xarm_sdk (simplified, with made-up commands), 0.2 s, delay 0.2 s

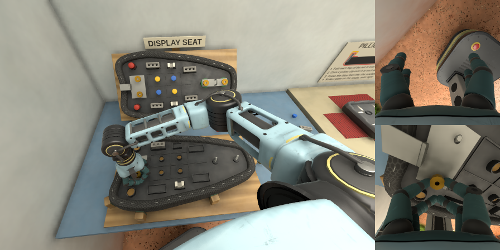R 396 21 889, -9 -1 -100, 3 -100 0, 20, tips 18 -18 130, 19 18 130, -19 4 126, -19 -6 126. L 64 319 485, 0 0 -100, 48 -88 0, 112, tips 19 66 131, 19 -66 131, -19 -66 131, -19 66 131. Base. Head -29 50. Camera 120 -36 1452, 56 -31 -77, -48 -88 0
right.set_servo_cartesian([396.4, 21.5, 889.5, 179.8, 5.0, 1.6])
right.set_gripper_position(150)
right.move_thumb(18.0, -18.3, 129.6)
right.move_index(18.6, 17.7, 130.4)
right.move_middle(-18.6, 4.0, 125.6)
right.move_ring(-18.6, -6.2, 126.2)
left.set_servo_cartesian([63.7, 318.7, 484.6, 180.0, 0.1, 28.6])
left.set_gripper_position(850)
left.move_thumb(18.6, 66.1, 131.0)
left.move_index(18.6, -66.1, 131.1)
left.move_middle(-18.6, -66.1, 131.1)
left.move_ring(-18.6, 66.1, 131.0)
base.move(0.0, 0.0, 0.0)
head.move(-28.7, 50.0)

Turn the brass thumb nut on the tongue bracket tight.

right.set_servo_cartesian([396.7, 28.6, 890.0, 179.7, 5.0, -22.7])
right.set_gripper_position(77)
right.move_thumb(17.6, -18.3, 129.7)
right.move_index(18.6, 16.9, 130.5)
right.move_middle(-18.6, 4.1, 125.1)
right.move_ring(-18.6, -5.6, 126.6)
left.set_servo_cartesian([63.6, 318.7, 484.6, 180.1, 0.0, 28.5])
base.move(0.0, -0.1, 0.0)
